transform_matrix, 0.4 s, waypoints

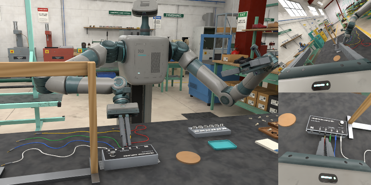R 633 -312 33, 65 -8 -75, -12 -99 0, 6. L 681 155 318, 23 -97 -7, -89 -18 -42, 128. Camera 1429 -586 439, -90 36 -23, 37 93 2
right matrix: 0.748 -0.122 0.652 0.633 -0.090 -0.993 -0.082 -0.312 0.658 0.003 -0.753 0.033; gripper: 0.006
left matrix: -0.393 -0.890 0.231 0.681 -0.160 -0.181 -0.970 0.155 0.906 -0.418 -0.071 0.318; gripper: 0.128

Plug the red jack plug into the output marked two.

right matrix: 0.748 -0.122 0.652 0.641 -0.090 -0.993 -0.082 -0.312 0.657 0.003 -0.753 0.033; gripper: 0.000
left matrix: -0.394 -0.890 0.231 0.681 -0.160 -0.181 -0.970 0.154 0.905 -0.419 -0.071 0.318
